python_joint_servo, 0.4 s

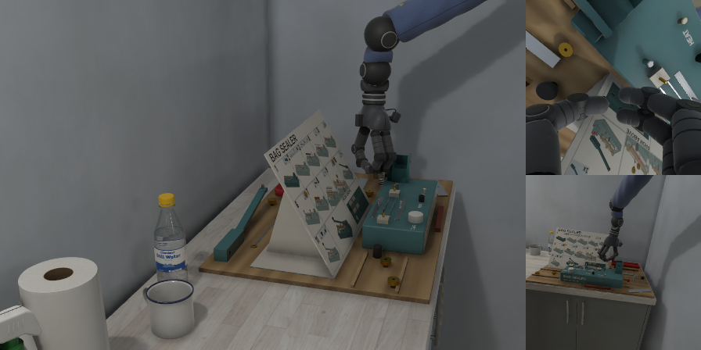R joints 112 45 -133 96 -58 18 -8, 792 -364 119, -4 12 -99, -85 53 10, 10, tips 0 -17 157, 15 15 159, -15 15 159. Torso joints 828. Base. Camera 119 1112 657, 54 -78 -32, -83 -56 -3
arm.servo_j([1.952, 0.782, -2.315, 1.674, -1.007, 0.322, -0.145])
arm.gripper.move(0.010)
arm.move_thumb(0.000, -0.017, 0.157)
arm.move_index(0.015, 0.015, 0.159)
arm.move_middle(-0.015, 0.015, 0.159)
torso.move(0.828)
base.move(0.000, 0.000, 0.000)

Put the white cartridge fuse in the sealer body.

arm.servo_j([1.847, 0.698, -2.297, 1.359, -1.042, 0.506, -0.860])
arm.gripper.move(0.013)
arm.move_thumb(0.000, -0.018, 0.158)
arm.move_index(0.015, 0.017, 0.161)
arm.move_middle(-0.015, 0.017, 0.160)
torso.move(0.829)
